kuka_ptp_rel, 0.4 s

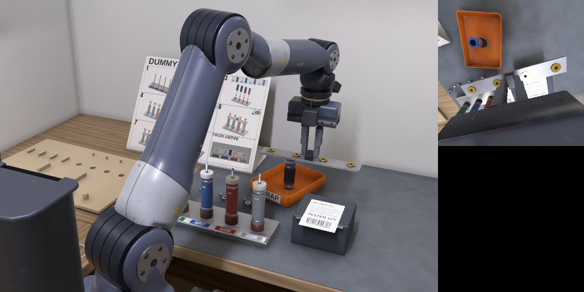R joints 19 38 61 0 81 -19, 561 -172 169, 0 0 -100, 0 -100 0, 17. Torso joints 456. Camera -504 -400 652, 84 36 -41, 40 -92 1

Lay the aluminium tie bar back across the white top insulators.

PTP_REL {A1 -5.62, A2 -7.69, A3 8.11, A4 0.00, A5 -0.43, A6 5.62}
GRIP(0.0)
